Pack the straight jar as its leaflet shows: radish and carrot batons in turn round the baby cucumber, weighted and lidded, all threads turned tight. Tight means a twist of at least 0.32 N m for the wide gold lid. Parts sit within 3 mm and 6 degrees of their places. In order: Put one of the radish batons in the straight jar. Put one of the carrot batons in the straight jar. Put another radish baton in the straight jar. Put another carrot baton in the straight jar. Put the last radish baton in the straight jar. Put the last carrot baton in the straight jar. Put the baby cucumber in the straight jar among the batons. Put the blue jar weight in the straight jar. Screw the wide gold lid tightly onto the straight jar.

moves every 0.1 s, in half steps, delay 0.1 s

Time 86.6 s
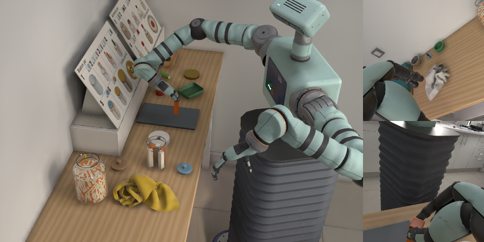C538 R492806683546585526549500413004t513527605i513552606m506536561e518738716 L533735495500600500598500518080t513510603i518411604m503410605e622721485

R489478453499564502500m500500499
R489478453497564501500
R489478453497564501500
R489478453497566501500
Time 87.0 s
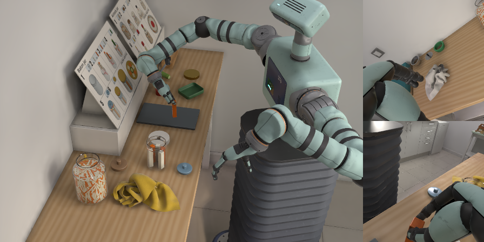C538 R490802672553584502503500400005t513527605i513552606m506536561e525739724 L533735495500600500598500518080t513510603i518411604m503410605e622721485

R488478451497566501500
R490478452499566502500
R492478452499566502500
R492478452497564501500
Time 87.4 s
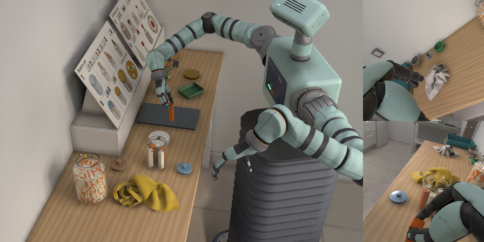C538 R487798660548585477455501411005t513526605i513553606m506536561e532736731 L533735495500600500598500518080t513510603i518411604m503410605e622721485

R494480459497554501500
R495484468499544502500
R497484469499538502500e493454495
R502486467496532500500e474414473 Le500498500
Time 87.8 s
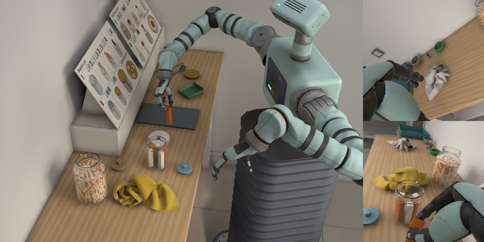C538 R485795651536585461425501434005t513526605i513553606m506536561e533729733 L533735495500600500598500518080t513510603i518411604m503410605e622721485

R501486475496528500500e464394455
R497488486502526501500e470410455
R497490486504526501500
R499490485502524501500
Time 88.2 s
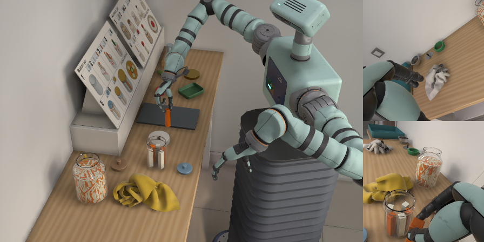C538 R484792645526584453413500451005t513526605i513553606m506536561e526710723 L533735495500600500598500518080t513510603i518411604m503410605e622721485

R498488478500532500500
R495482462500548500500
R493480455502558501500
R494480453502556501500
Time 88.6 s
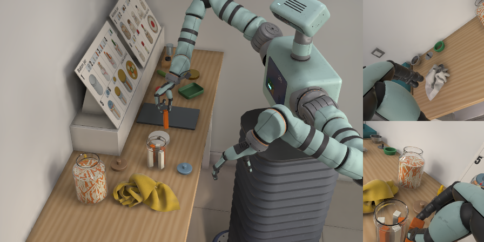C538 R482790639514584447403500475005t513526605i513553606m506536561e522701714 L533735495500600500598500518080t513510603i518411604m503410605e622721485

R496484458502548501500
R500488470500538500500e480528484
R502492484500524500500e487530500
R501496496
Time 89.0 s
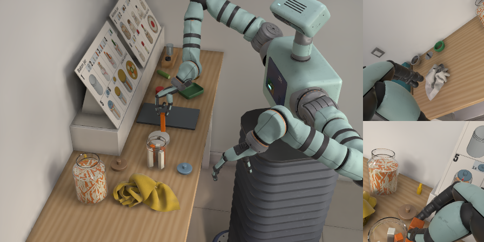C538 R480786630493585447401500514005t513526605i513553606m506536561e516702705 L533735494500600500598500518080t513510603i518411604m503410605e622721485

R502496501
hold
hold
R497500486499502502500e491512490
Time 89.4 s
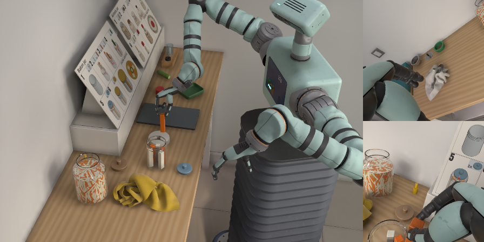C538 R480786630492585448401500516005t513526605i513553606m506536561e516702705 L533735495500600500598500518080t513510603i518411604m503410605e622721485

R490500471e484526481
R482502455502504501500e477532470
R478504445503504503500e473540462
R481508448e476546461
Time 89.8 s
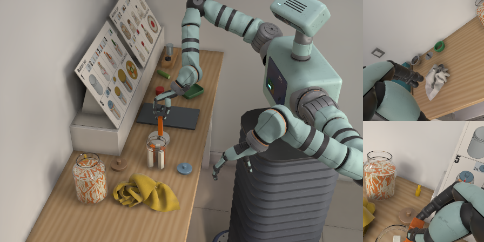C538 R477787621490585449402499518005t513526605i513553606m506536561e511709698 L533735495500600500598500518080t513510603i518411604m503410605e622721485

R486516457501502503500e480542467
R491522471e484550479
R497530484500502500500e490556492
R498530493e495556502
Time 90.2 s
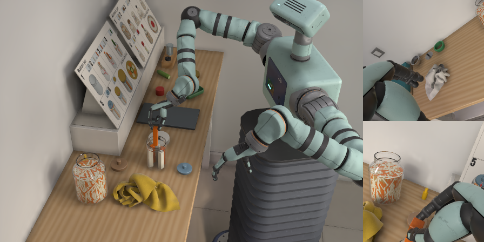C538 R474792613488586450402498519005t513526605i513553606m506536561e508719694 L533735494500600500598500518080t513510603i518411604m503410605e622721485

R500530496e498554506
R501530498e500550506
R504532501e503552510
R503536503e505558508
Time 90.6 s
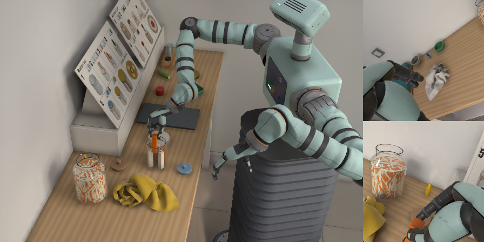C538 R474800611488586450402498520005t513526605i513553606m506536561e508731695 L533735495500600500598500518080t513510603i518411604m503410605e622721485

R500538504e508558507
R500542504498498499500e511558510
R500544504e512558507
R503542503e513556505
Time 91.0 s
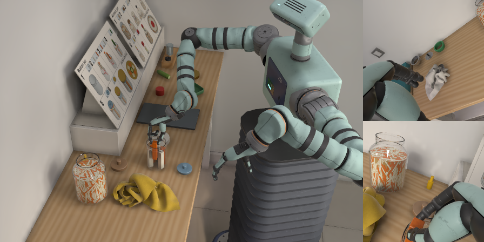C538 R473809611489586450402499519005t513526605i513553606m506536561e510744697 L533735495500600500598500518080t513510603i518411604m503410605e622721485

R503536503e515552506
R501528503e514542503
R501520503e510530502
Re506516500
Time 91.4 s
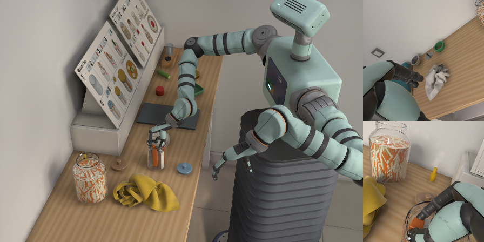C538 R473817612489586450402499519005t513526605i513553606m506536561e513753697 L533735495500600500598500518080t513510603i518411604m503410605e622721485

hold
hold
hold
hold
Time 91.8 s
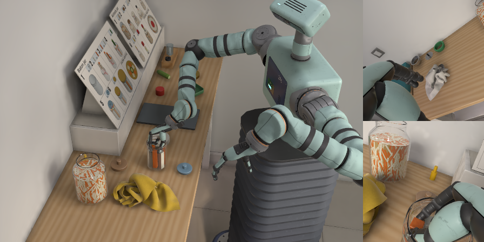C538 R473818612489586450402498519005t513526605i513553606m506536561e513753697 L533735495500600500598500518080t513510603i518411604m503410605e622721485

hold
hold
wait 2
R500498504
Ri500498499
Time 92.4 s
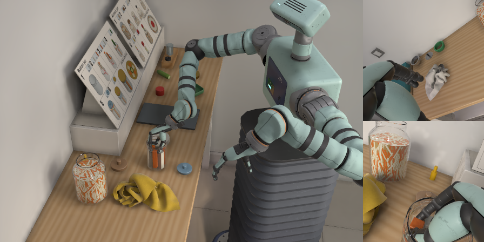C538 R473818612489586450402498519005t513526605i513553606m506536561e513753698 L533735495500600500598500518080t513510603i518411604m503410605e622721485

Rt500501500i500499500
Rt500499500i500501500
Rt500498500i500501500
Rt500498500i500502500
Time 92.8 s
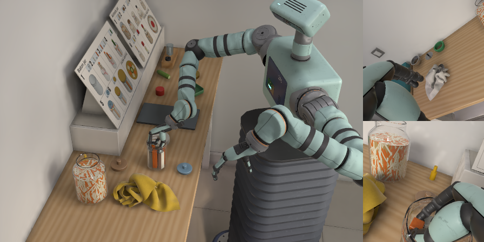C538 R473818612489586450402498519007t512525605i513554606m506536561e513753698 L533735495500600500598500518080t513510603i518411604m503410605e622721485

Rt500497500i500503500
Rt500499500i500502500
Rm500500501
hold
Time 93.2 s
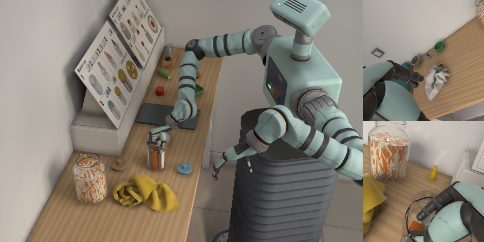C538 R473818612489586450402498519009t512523605i513555606m506536561e513753698 L534735495500600500598500518080t513510603i518411604m503410605e622721485

Ri499502500
hold
hold
hold
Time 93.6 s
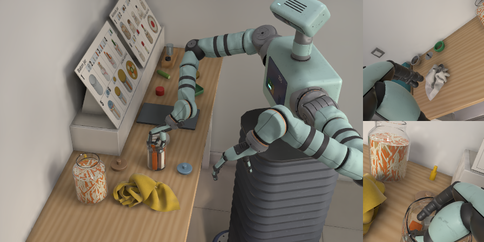C538 R473818612489586450402498519009t512524605i512555606m506536561e513753698 L533735495500600500598500518080t513510603i518411604m503410605e622721485

R500492504
R502482505
R502468507
R503456510i500500499
R505448510i500499500
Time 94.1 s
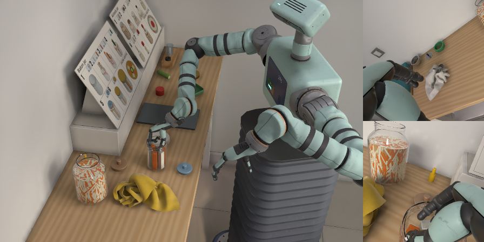C538 R473813613489586450402498519010t512524605i512556606m506536561e513750700 L533735495500600500598500518080t513510603i518411604m503410605e622721485

R505442510i500498500m500500501e494460515
R505450510t500501499
R504464508
R500480504
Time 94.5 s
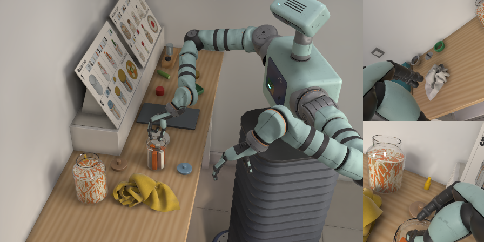C538 R474802615489586450402498519009t512524605i512555606m506536562e512743703 L533735495500600500598500518080t513510603i518411604m503410605e622721485

R501492503
hold
hold
B499499500
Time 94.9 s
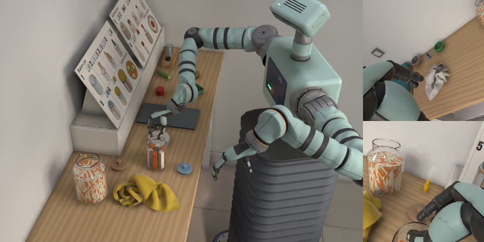C538 R474801615489586450402498519008t513525604i513554606m506536562e512743703 L533735495500600500598500518080t513510603i518411604m503410605e622721485

B498492500
B496480500
B492467500
R502498518498500499500 B489456500
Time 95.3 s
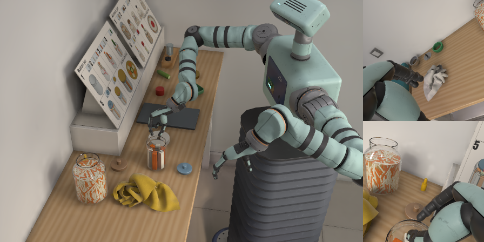C538 R474801621489586450402498519008t513525604i513554606m506536562e513742712 L534736501500600501598500518080t513510603i518411604m503410605e622721493

B488448501
R503496510 B487444501
B487443500
B488447500
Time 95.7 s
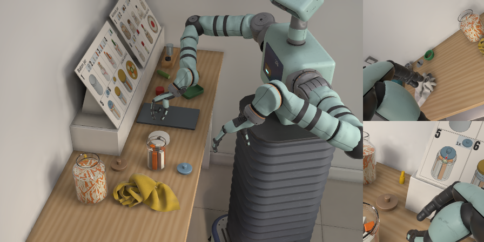C538 R476801649489585449402499519008t513525604i513554606m506536562e514742737 L535734529500600500598500519080t513510603i518411604m503410605e624721518

B490455500
R501498492 B492465500
B495478500
B498491500
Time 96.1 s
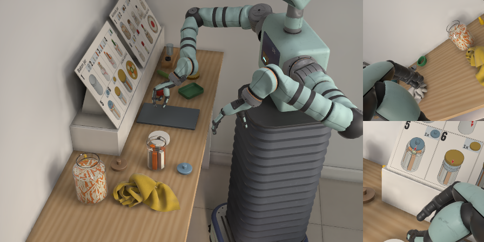C538 R476801665489585449402499519008t513525604i513554606m506536562e514743752 L536734546500600500598500519080t513510603i518411604m503410605e624721534

hold
hold
hold
hold
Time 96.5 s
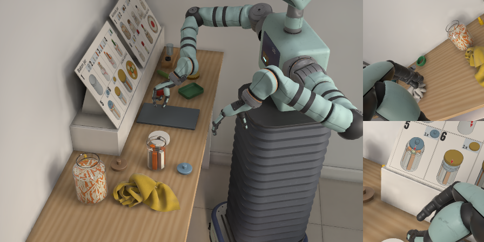C538 R476801663489586450402499519008t513525604i513554606m506536562e514743753 L536735543500600501598500519080t513510603i518411604m503410605e624721534

hold
hold
hold
hold
